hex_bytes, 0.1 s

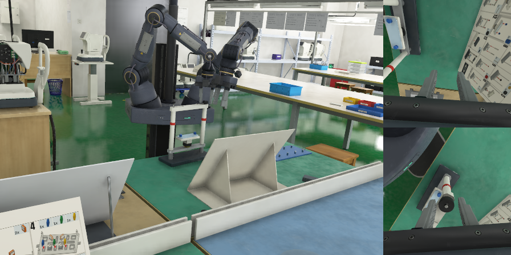R 96 344 1790, 0 100 0, 97 0 -23, 40. L 143 306 1571, -16 98 -14, 65 0 -76, 36. Base. Camera 1389, 2 26 96, 100 -7 0

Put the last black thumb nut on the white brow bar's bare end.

7FE7FB7DD800800800A2E800800800800800800ABC800800800
